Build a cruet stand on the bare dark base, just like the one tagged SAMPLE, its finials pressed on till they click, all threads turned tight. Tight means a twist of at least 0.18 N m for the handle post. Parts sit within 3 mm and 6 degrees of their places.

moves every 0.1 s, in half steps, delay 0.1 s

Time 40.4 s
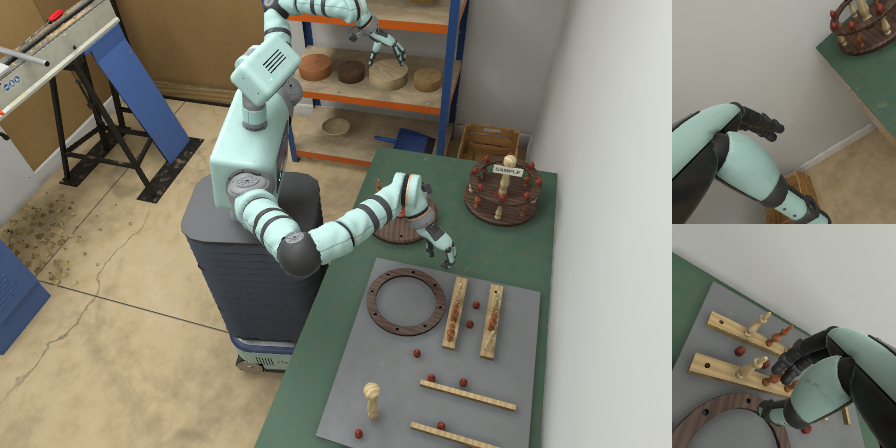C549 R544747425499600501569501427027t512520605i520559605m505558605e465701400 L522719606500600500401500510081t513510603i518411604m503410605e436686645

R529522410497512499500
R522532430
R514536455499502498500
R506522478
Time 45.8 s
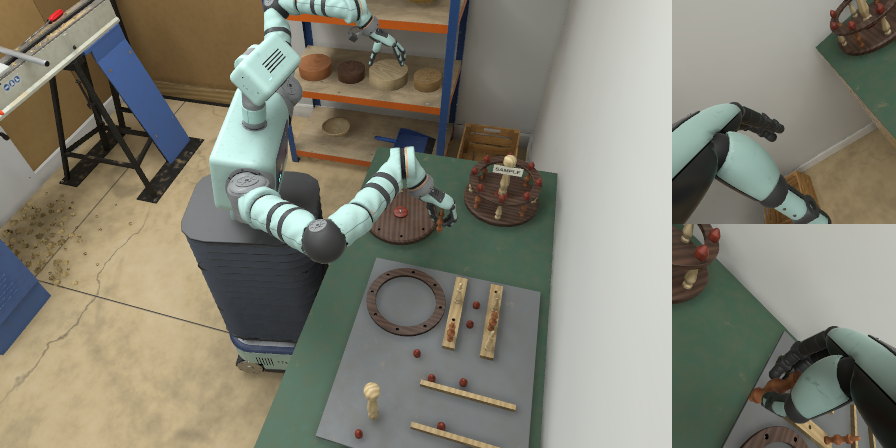C549 R547745465500600499594500467012t513528604i520552604m505553605e481700413 L522719606500600500401500510081t513510603i518411604m503410605e436686646

R489518607502476499500i499496499
R490520604502476499500
R491524602502476499500m500492497
R491522586500480500500
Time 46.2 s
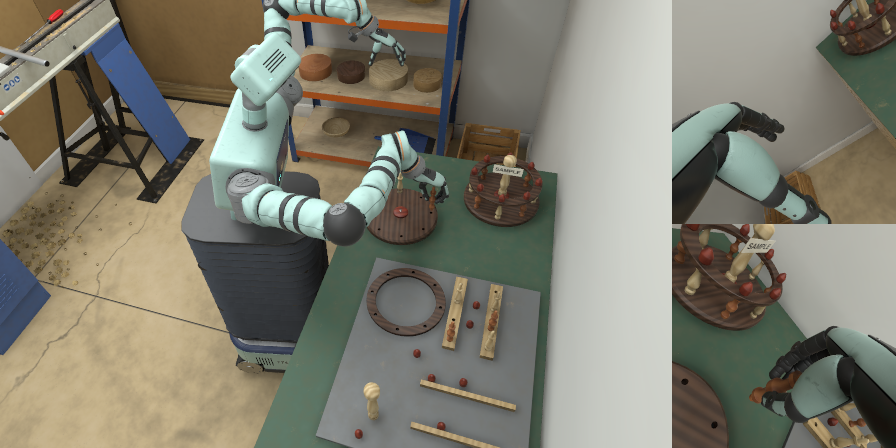C549 R545750488501600500599499484012t513528604i519552604m505553605e491702425 L522719606500600500401500510081t513510603i518411604m503410605e436686645

R490520569501484502500
R493516551502488499500
R495514539502490499500t500509497i500498499m500494497
R495524545502488499500t499508498i500498500m500494498
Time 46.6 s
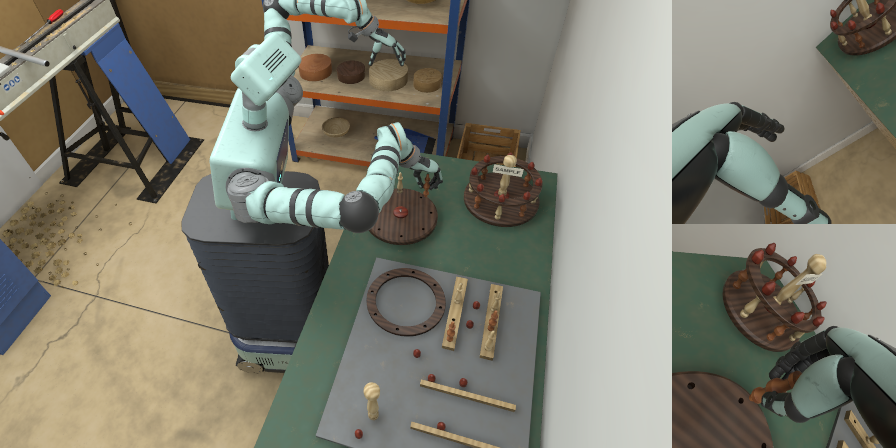C549 R544755502500600499600500495012t513528604i519552604m505553605e495704432 L522719606500600500401500510081t513510603i518411604m503410605e436686645

R495536554502486499500t499507498i500499500
R495546544t499508498i500498500
R495548528t500510497m500493497
R496530510t500508497m500494497
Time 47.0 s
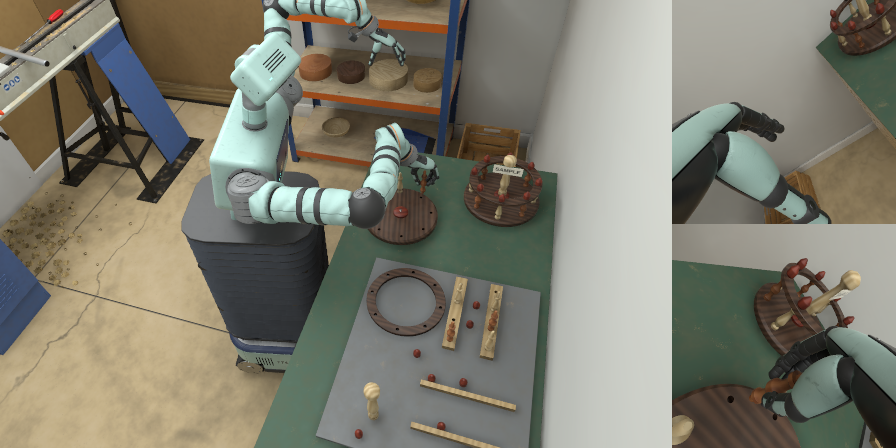C549 R543764513500600500600500503012t513528604i520552605m505553605e500711441 L522719606500600500401500510081t513510603i518411604m503410605e436686645

Rt500507498m500494498
R497496497
R497496499
hold
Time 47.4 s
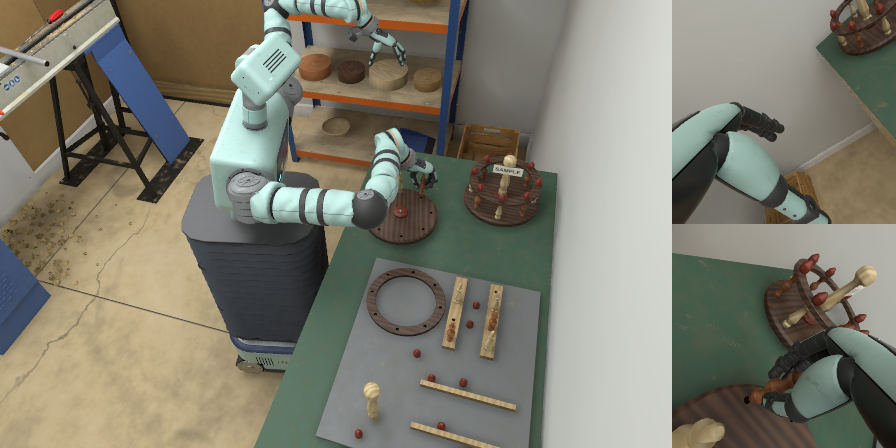C549 R542767514500600500600500503013t513527604i520552605m505553605e500712441 L522719606500600500401500510081t513510603i518411604m503410605e436686645

R497502499
R497506499
R497508499
R497506499
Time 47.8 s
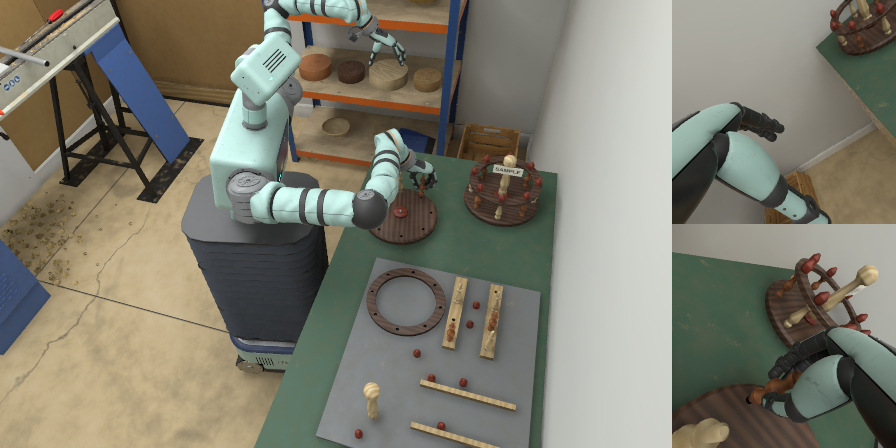C549 R543768514500600500600500503013t513527604i520552605m505553605e500713441 L522719606500600500401500510081t513510603i518411604m503410605e436686645

R497508499
R497510499
R497510497
R497508497
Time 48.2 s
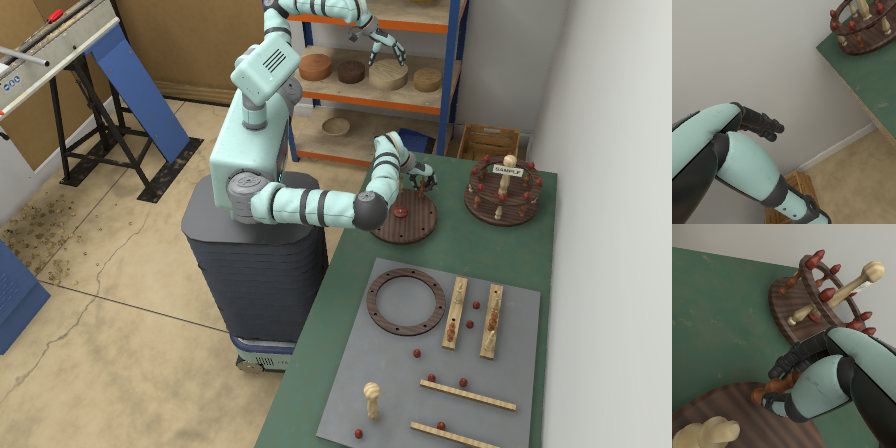C549 R542771514500600500600500503013t513527604i520552605m505553605e501715441 L522719606500600500401500510081t513510603i518411604m503410605e436686645

R497504499
hold
Rt501509497m500494497
Rt501511497i499498499m500493497
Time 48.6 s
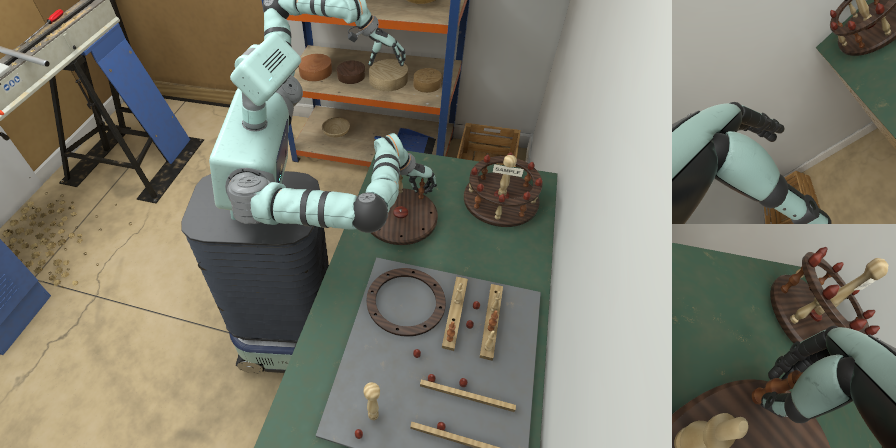C549 R542772514500600500600500503012t513527604i520552605m505553605e501715441 L522719606500600500401500510081t513510603i518411604m503410605e436686646

Rt501509497m500494497
Rt500503500i500499500m500498500
Rt500499500i500501500m500501500
Rt500498500i500502500m500502500
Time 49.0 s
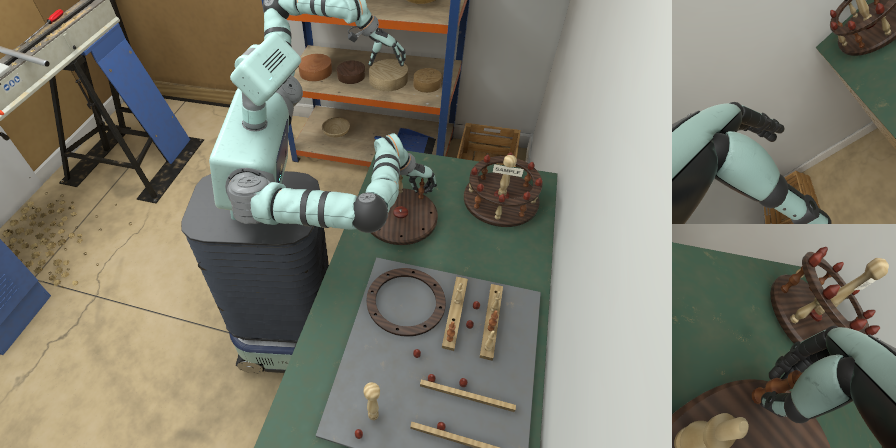C549 R542772514500600500600500503013t513527605i520552605m506553605e501715441 L522719606500600500401500510081t513510603i518411604m503410605e436686646

Rt500498500i500503500m500502500
Rt500498500i500503500m500503500
Rt500495500i500504500m500504500
hold
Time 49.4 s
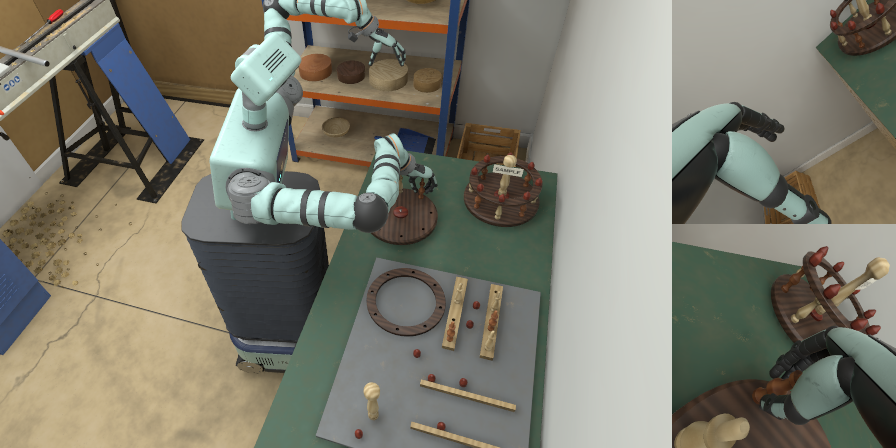C549 R542772514500600500600500503019t513524605i520555605m506556605e501715441 L522719606500600500401500510081t513510603i518411604m503410605e436686645

Ri500503501
hold
R497494497
R497474497
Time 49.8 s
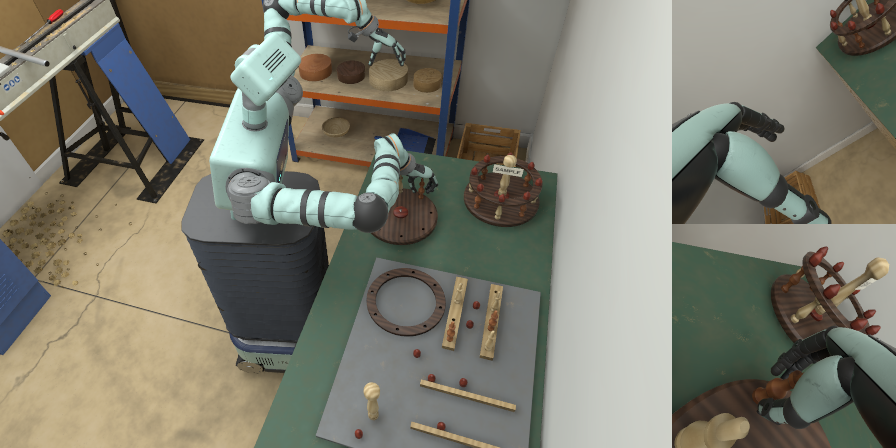C549 R542772514500600500600500503026t513520604i520558606m506559605e501715441 L522719606500600500401500510081t513510603i518411604m503410605e436686645

R497452499
R497434499
R499424492
R502430464500502500500
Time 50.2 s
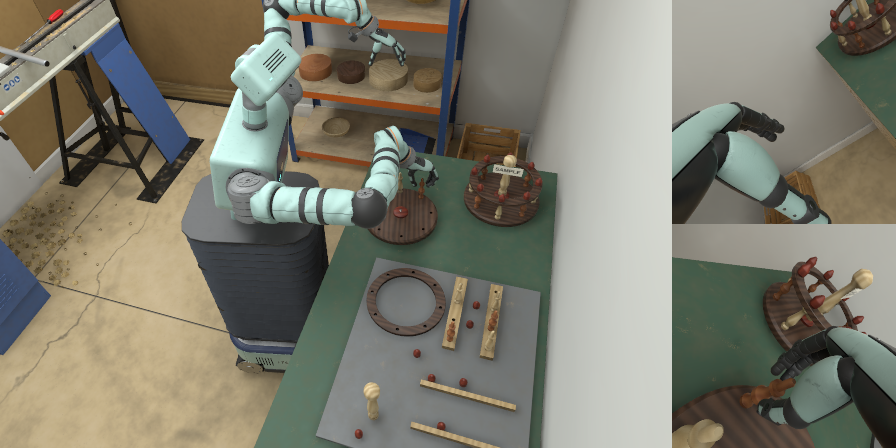C549 R542763514500600500600500503026t513520604i520558606m506559605e500710441 L522719606500600500401500510081t513510603i518411604m503410605e436686645

R507442434500506500500
R509460409500510500500
R510474396500510500500
R511486393498508501500
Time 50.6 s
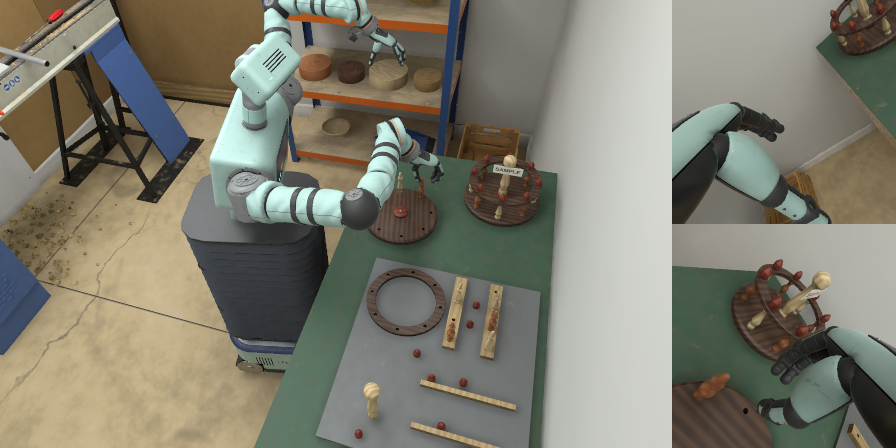C549 R544751499501600501600499497026t513520604i520558606m506559605e492703426 L522719606500600500401500510081t513510603i518411604m503410605e436686646

R511490393498508501500
R511492393500510500500
R511492391500510500500
R511494391498510501500
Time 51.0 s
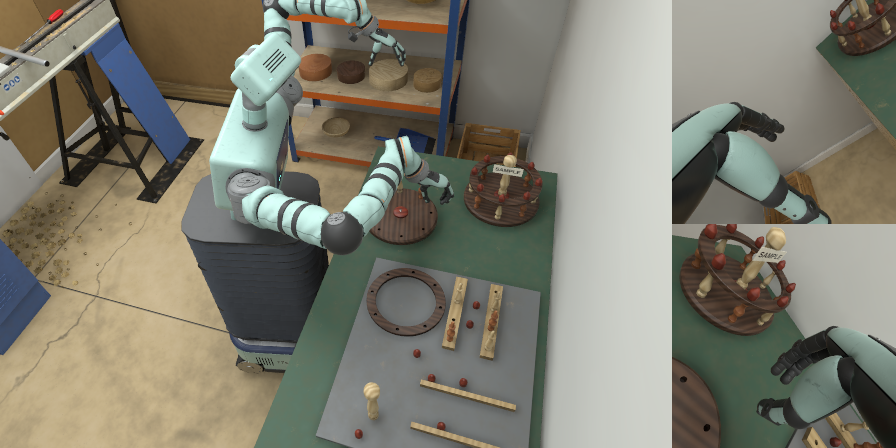C549 R547749478501600501600500492026t513520604i520558606m506559605e484704415 L522719606500600500401500510081t513510603i518411604m503410605e436686645

R511496393498510501500
R511494393500508500500
R511494393500508500500
R511498393500510500500
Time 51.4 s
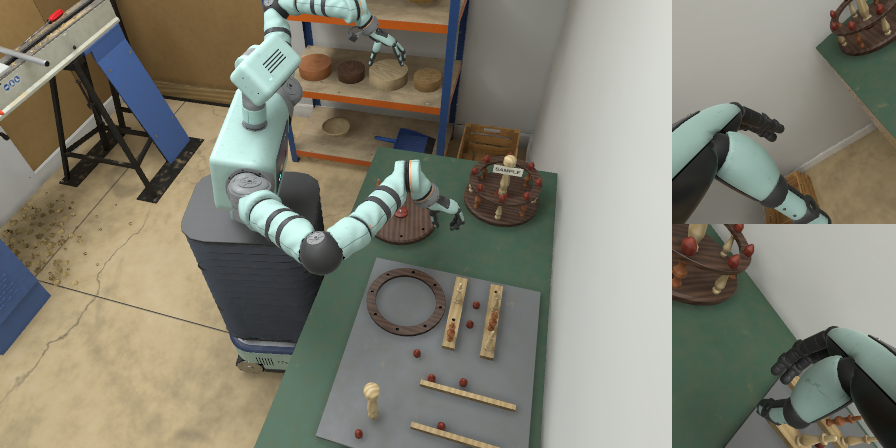C549 R551748452500600501599500484026t513520604i520558606m506559605e471706403 L522719606500600500401500510081t513510603i518411604m503410605e436686645

R511502393497510499500
R510506396497508499500
R510512405500506500500
R507524425
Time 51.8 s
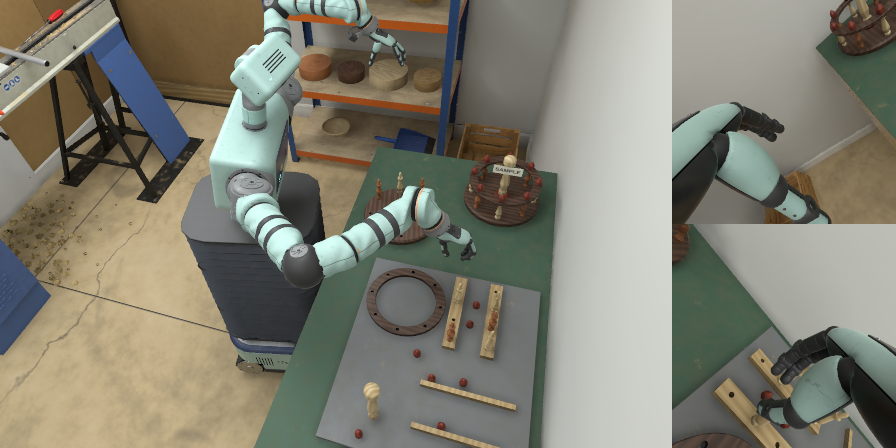C549 R554750429500600500598500478026t513520604i520558606m506559605e464708398 L522719605500600500401500510081t513510603i518411604m503410605e436686646

R503530451
R501520478
R500504494
hold
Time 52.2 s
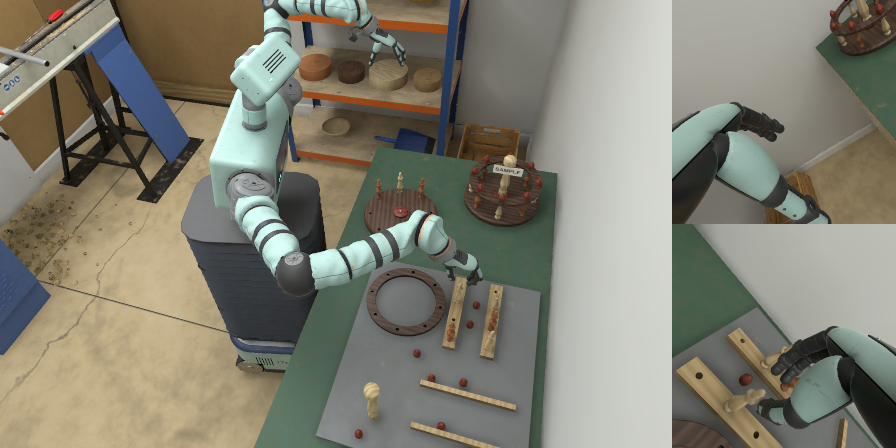C549 R555755420500600500597500478026t513520604i520558606m506559605e463710397 L522719605500600500401500510081t513510603i518411604m503410605e436686646

hold
hold
hold
R499518503
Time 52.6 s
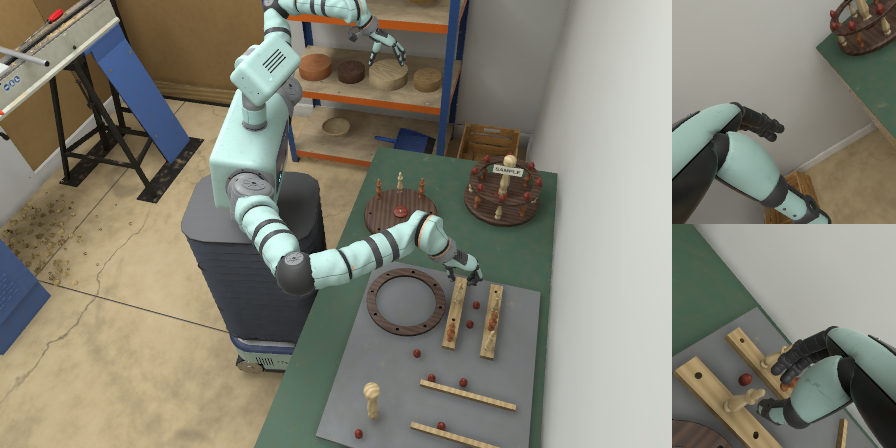C549 R555755420500600500597500477026t513520604i520558606m506559605e463710397 L522719605500600500401500510081t513510603i518411604m503410605e436686646

R499540503
R498554501
R498562501e507516501
R498558501e507518501
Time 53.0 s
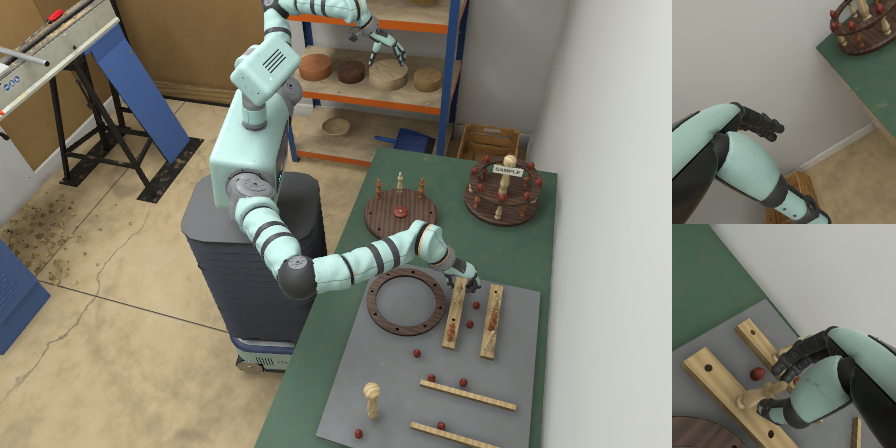C549 R555767420500600500597500477026t513520604i520558606m506559605e464714397 L522719605500600500401500510081t513510603i518411604m503410605e436686646

R498546501
R498524501
hold
hold
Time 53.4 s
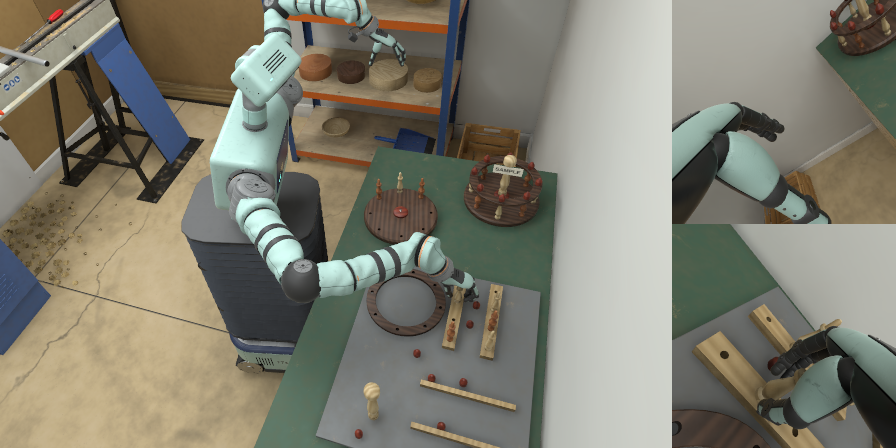C549 R555773420500600500597500477026t513520604i520558606m506559605e464716397 L522719605500600500401500510081t513510603i518411604m503410605e436686645

Rt500504500i500496500m500498500
Rt500506500i500494500m500495500
R497498499i500494500
Rt500505500i500495500m500495500
Rt500502500i500499500m500498500
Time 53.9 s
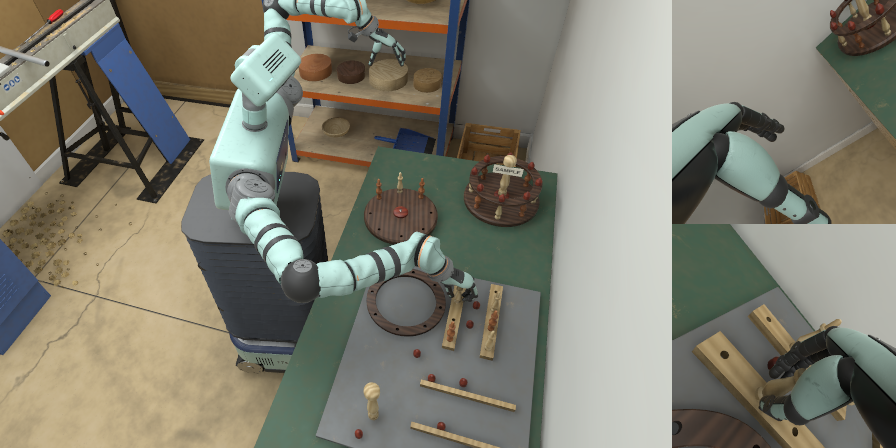C549 R555773420500600500597500477016t513525605i520553606m506554605e464716397 L522719605500600500401500510081t513510603i518411604m503410605e436686645

Rt500504499i500497499
Rt500508497i499495498m499497498
Rt501509497
R498496501t501510497i499494498m500495498
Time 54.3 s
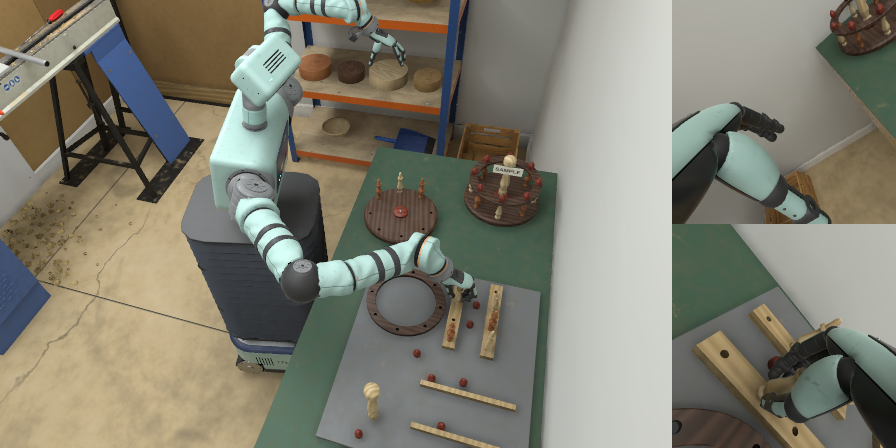C549 R555773420500600500597500477012t513527604i520551605m505553605e464716397 L522719605500600500401500510081t513510603i518411604m503410605e436686645

R498490501
R498484501
R497478499
R497472499
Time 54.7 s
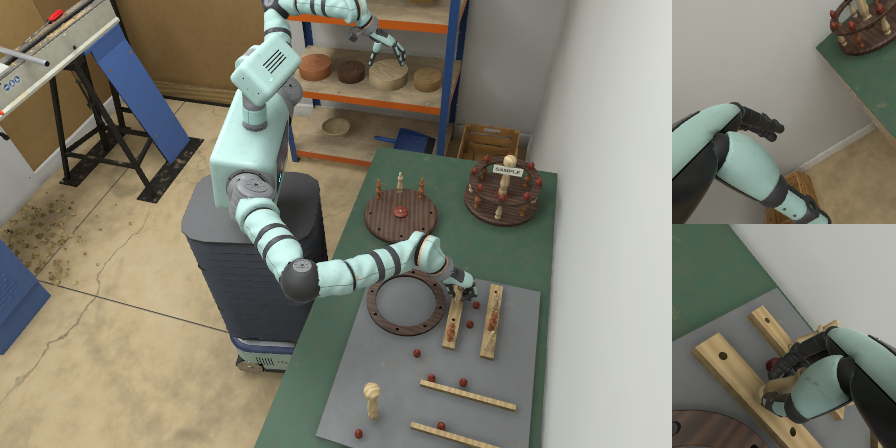C549 R555771420500600500597500477012t513528604i520551605m506553605e464715397 L522719605500600500401500510081t513510603i518411604m503410605e436686645

R498468501t501510497
R498468501
R498478501
Rt501511497m499495499
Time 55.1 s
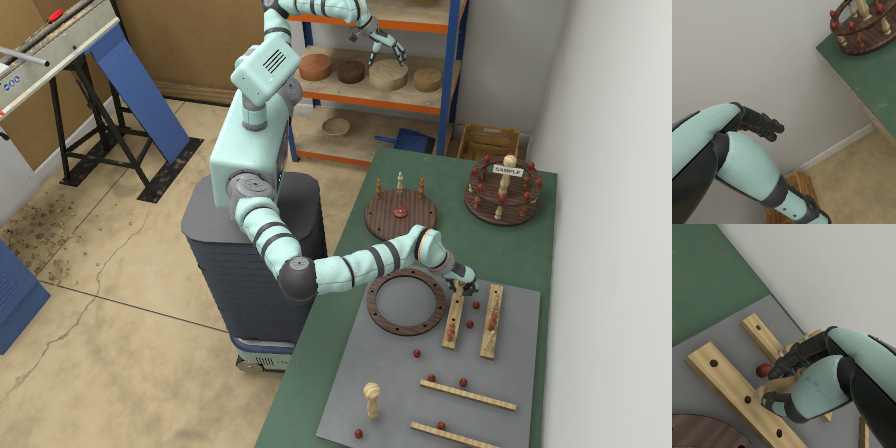C549 R555765420500600500597500477012t513528604i520550605m506553605e463713397 L522719605500600500401500510081t513510603i518411604m503410605e436686645

Rm499495498
Rm499494498
R496496502i499494498
R493484509497502499500t501511496
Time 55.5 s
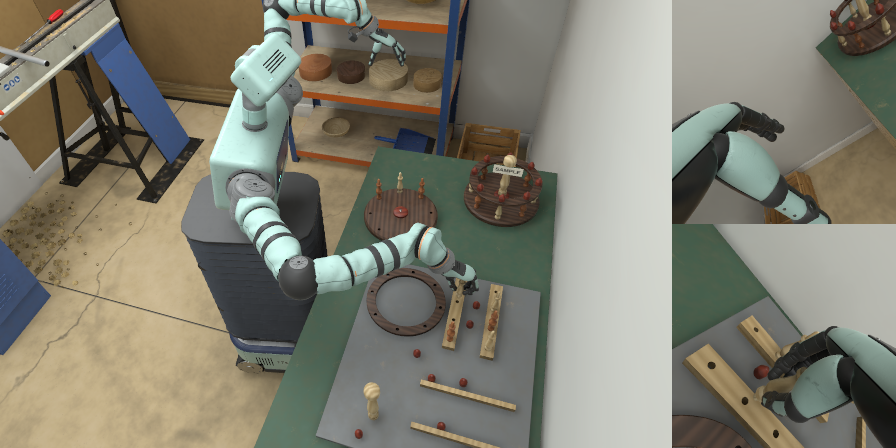C549 R555765420500600500597500477011t513528604i520550605m505553605e463713397 L522719605500600500401500510081t513510603i518411604m503410605e436686645

R486472519497504499500t501512496
R471470540500508500500
R457472564502510499500
R448480578500512500500
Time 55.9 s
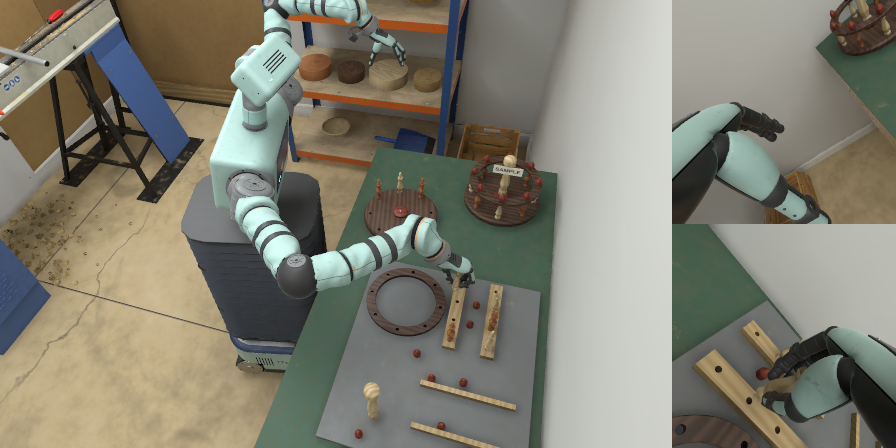C549 R551761427501600499596499473011t513528604i520550605m505553605e462710397 L522719605500600500401500510081t513510603i518411604m503410605e436686645

R445490586501514502500
R442496590501514502500
R442498590501512502500
R443500591501512502500
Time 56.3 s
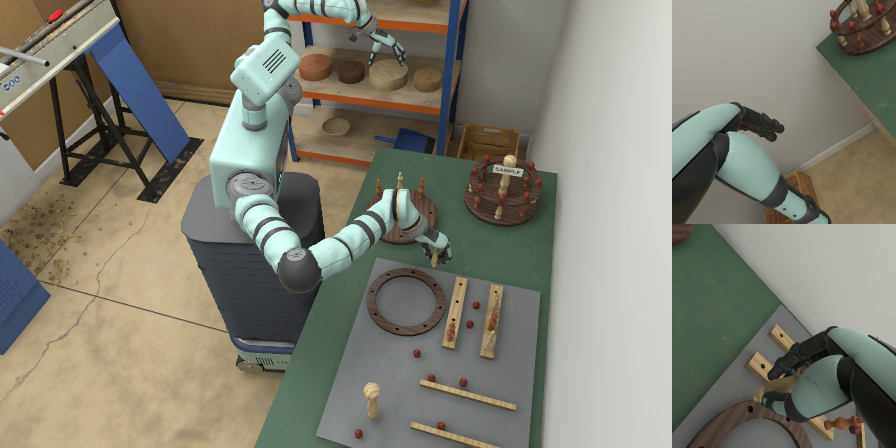C549 R539759445501600499593499464011t513528604i520550605m505553605e466708399 L522719605500600500401500510081t513510603i518411604m503410605e436686645

R442502590500514500500e551480539
R440502590500514500500
R440502590501514502500
R440502590501514502500
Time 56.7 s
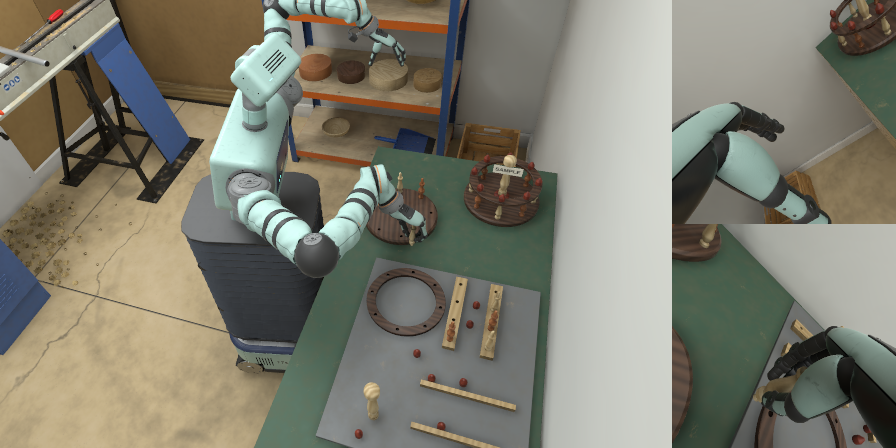C549 R527760464501600499589499454011t513528604i520550605m505553605e478703409 L522719605500600500401500510081t513510603i518411604m503410605e436686645

R442502590499512503500
R447504581499512503500
R451506575501510502500e543452592
R449510576501508502500e515384633
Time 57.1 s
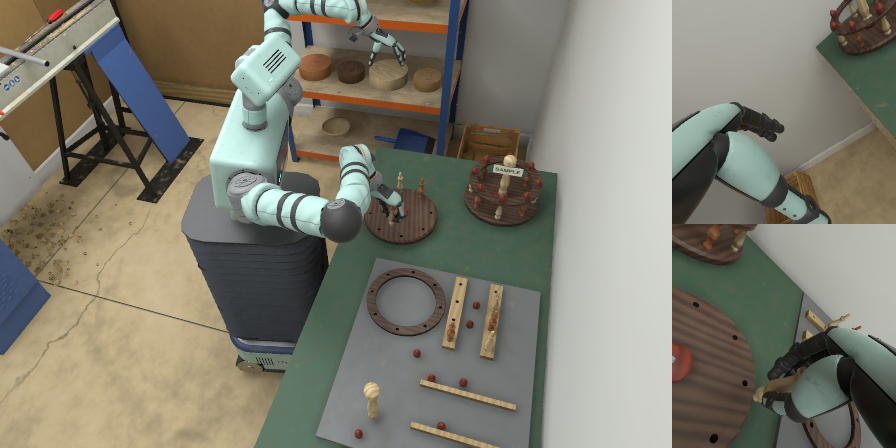C549 R516761481501600499585499447011t513528604i520550605m505553605e487696423 L522719606500600500401500510081t513510603i518411604m503410605e436686645

R448516576501508502500e470324697
R454518565501506502500e434344714
R466522547500504500500m500492497e431410681
R479524528e448460628
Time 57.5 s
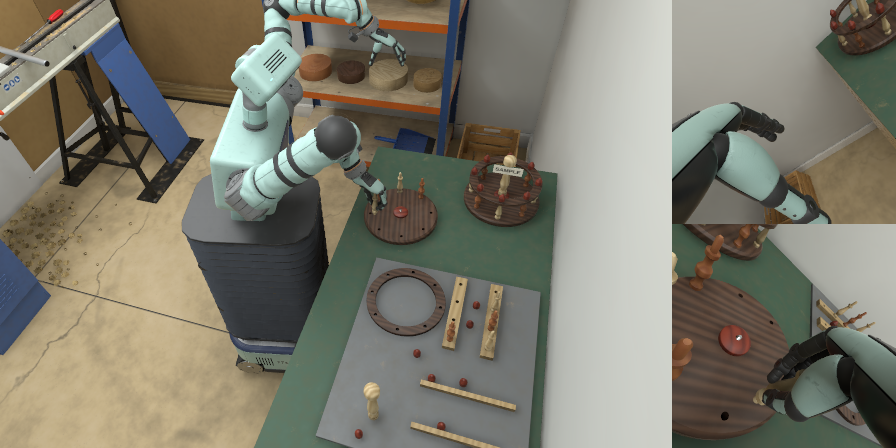C549 R505766498500600499581499442007t514530604i520547604m505553605e479663471 L522719606500600500401500510081t513510603i518411604m503410605e436686646

R492514508e476488560
Re495498513
hold
Rt499509497i499498500m500491496
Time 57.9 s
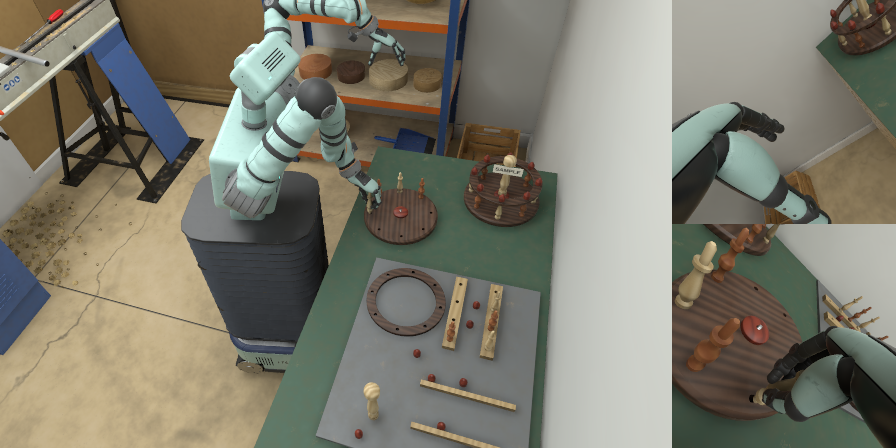C549 R504769500500600499581499441007t514530603i520547604m505553605e475662478 L523719605500600500401500510081t513510603i518411604m503410605e436686646

hold
hold
R496498502
R497498499
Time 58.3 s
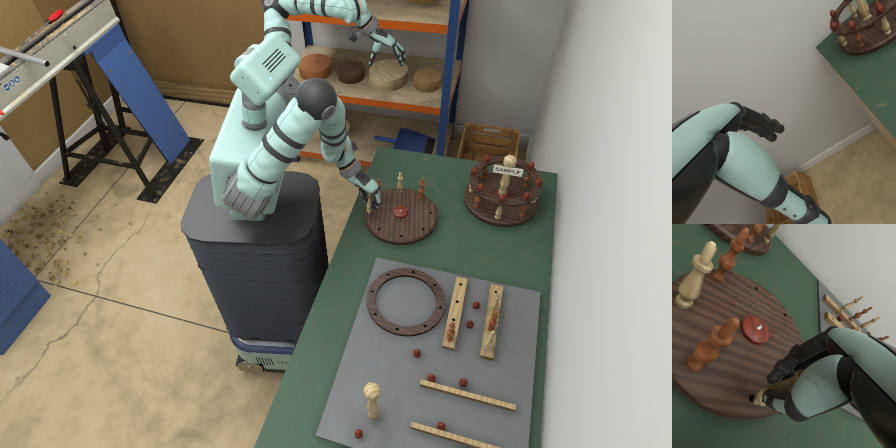C549 R503769501500600499581499441007t514530604i519547605m505553605e475661478 L522719606500600500401500510081t513510603i518411604m503410605e436686646

hold
Rt498510497
hold
hold
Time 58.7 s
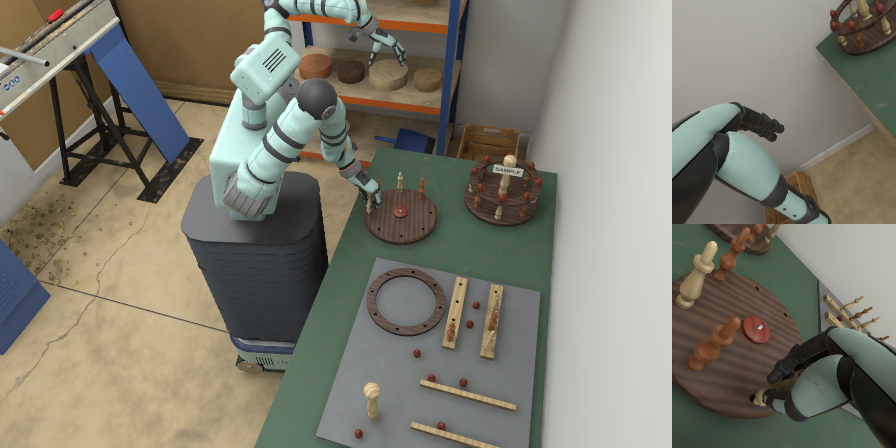C549 R503769501500600499581500441007t513530604i519547605m505553605e475661478 L522719606500600500401500510081t513510603i518411604m503410605e436686646

R500498500t499509497i500499500m501492497
R504502498t499507497m501493497
R504506498t498506498i500501500m500494498
R499506498t498505498m500495498e498504516
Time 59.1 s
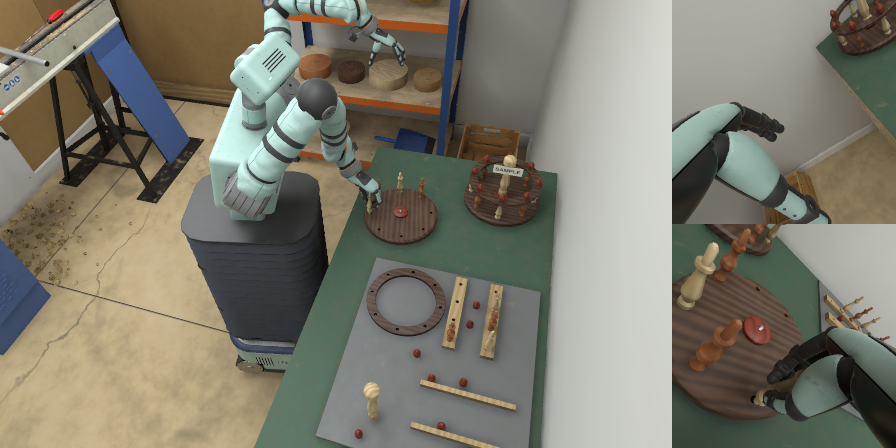C549 R504770501500600499581500441008t512529604i519547605m506553605e476662479 L522719606500600500401500510081t513510603i518411604m503410605e436686646

R497508499e490498528
R496510500t500507498m500493497e486498534
R495510498t501509497i500498499m499492496e483500537
R497510497t501511497m499491496e483500537
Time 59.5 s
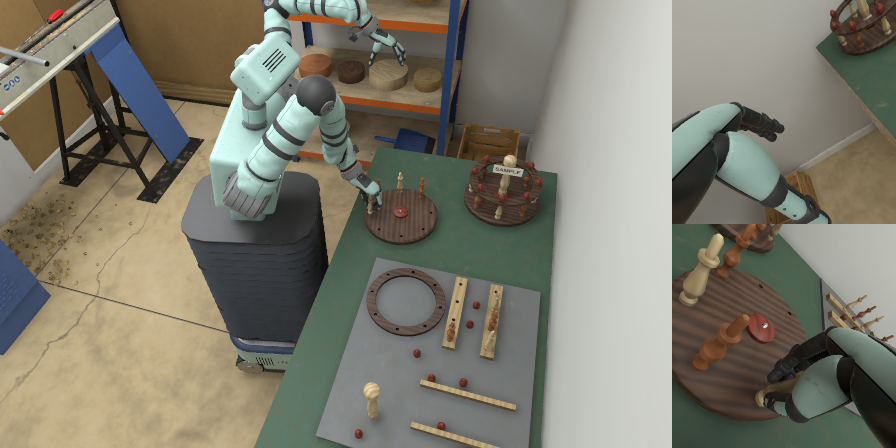C549 R504772501500600499581500441009t511529604i519548605m506553605e473662486 L522719606500600500401500510081t513510603i518411604m503410605e436686646

Ri500497499e489500524
Rt500512496i500498500
hold
hold
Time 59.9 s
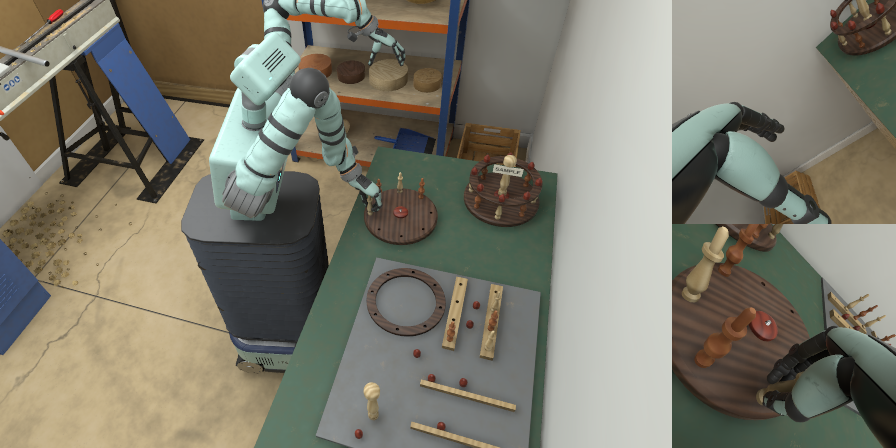C549 R504773501500600499581499442008t512529604i520547604m506552605e471662489 L522719606500600500401500510081t513510603i518411604m503410605e436686646

Rt500510497m500493497
R497502497t500504499i500499500m500497499
Rt500499500i500501500m500501500
Rt500499500
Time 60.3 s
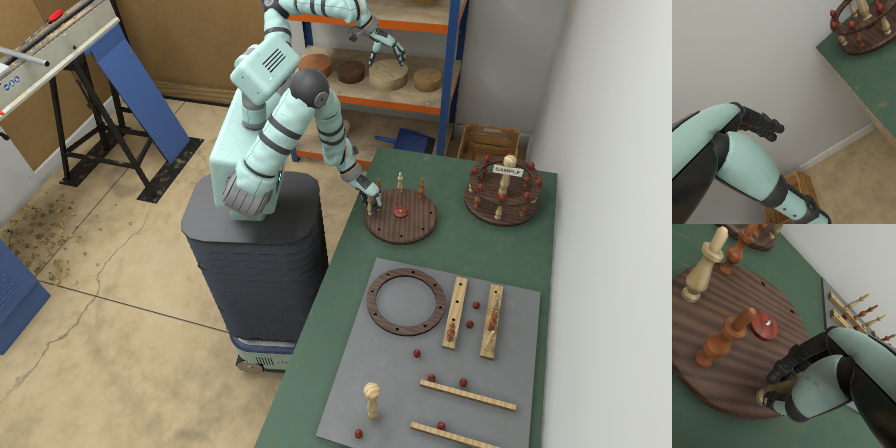C549 R504773501500600499581499442009t512529604i520547605m506553605e471662489 L522719606500600500401500510081t513510603i518411604m503410605e436686646

Rt500498500i500502500m500502500
Rt500498500i500503500m500502500
Rt500496500i500506500m500504500
Rt500494500i500509500m500506500
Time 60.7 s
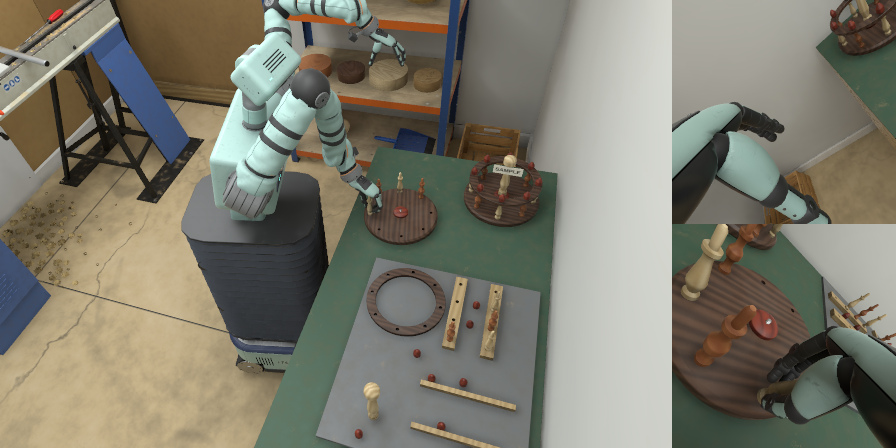C549 R504773501500600499581500441014t512526604i520549605m506555605e471662489 L522719606500600500401500510081t513510603i518411604m503410605e436686646

Rm500504500
Rm500501500
R499496498
R499478498
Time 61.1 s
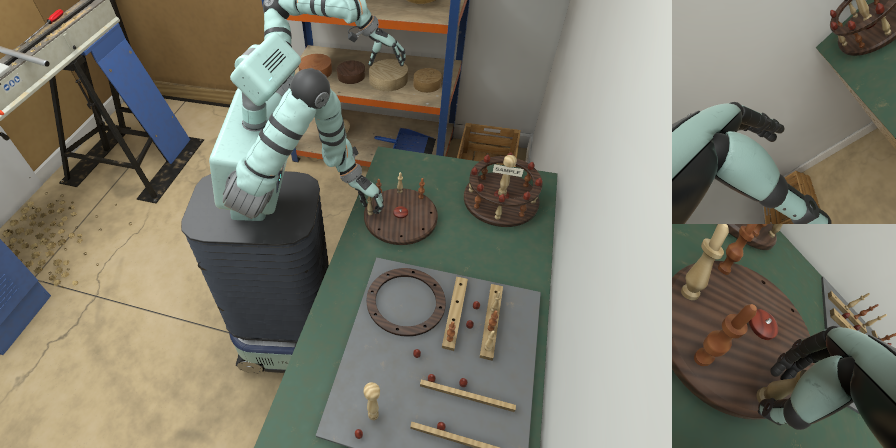C549 R504773501500600499581500441025t512521604i520557605m506559605e471662489 L522719606500600500401500510081t513510603i518411604m503410605e436686646

R497456499t501500500i500501500e486476467
R497436497e489470437
R498424496e491472417
R510418483e498482397
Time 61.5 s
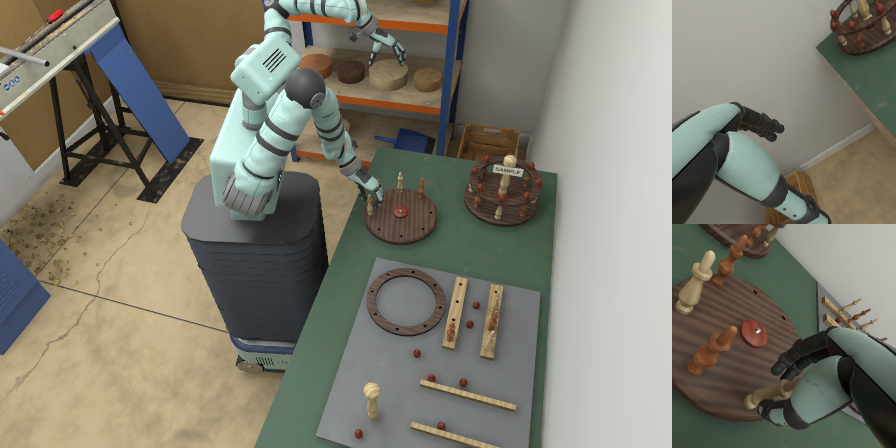C549 R504763501500600499581499441026t513520604i520558605m506559605e468656476 L522719606500600500401500510081t513510603i518411604m503410605e436686646

R525420466e499492385
R542430445e501506380
R555442429e508524375
R562452420e505530387 L497496499
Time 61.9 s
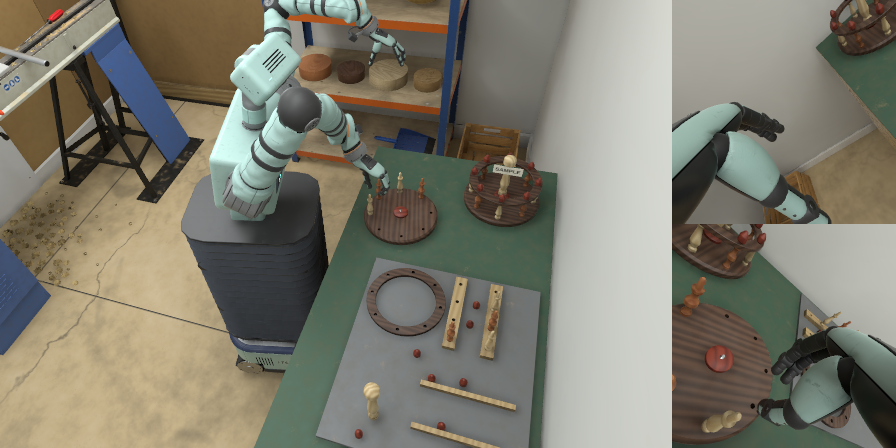C549 R511747493500600500581500442026t513520604i520558605m506559605e468657450 L522719606500600500401500510081t513510603i518411604m503410605e436686646

R565458416e499534400
R565464416e502544408
R566470414
R567478413
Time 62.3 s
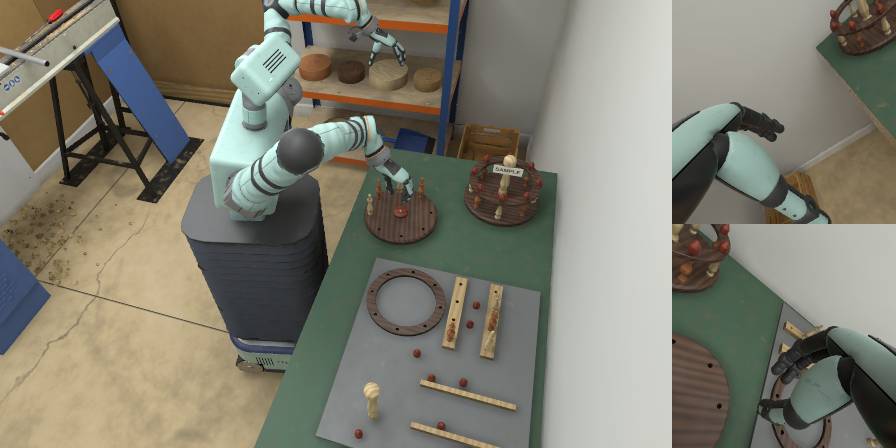C549 R525739475499600500581501442026t513520604i520558605m506559605e468665429 L522719606500600500401500510081t513510603i518411604m503410605e436686646

R567484413
R567490413
R569494412
R569500412501500497500
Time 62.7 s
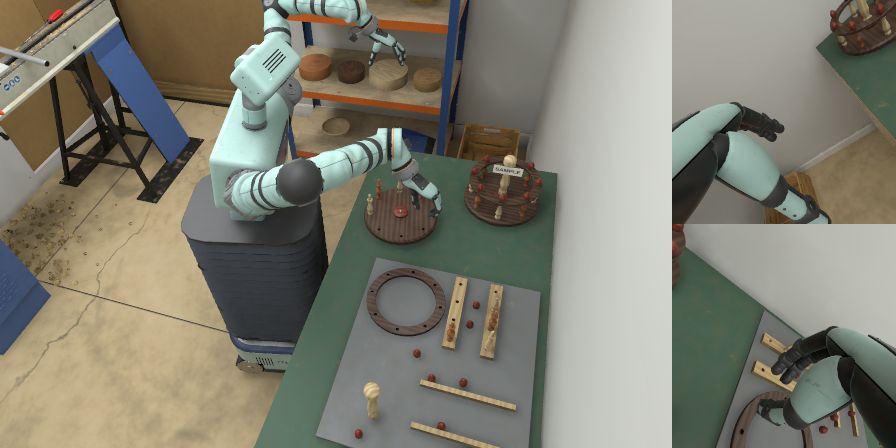C549 R541736456499600500581501442026t513520604i520558605m506559605e468673420 L522719606500600500401500510081t513510603i518411604m503410605e436686645

R567508413
R567514413
R568520415
R567526417
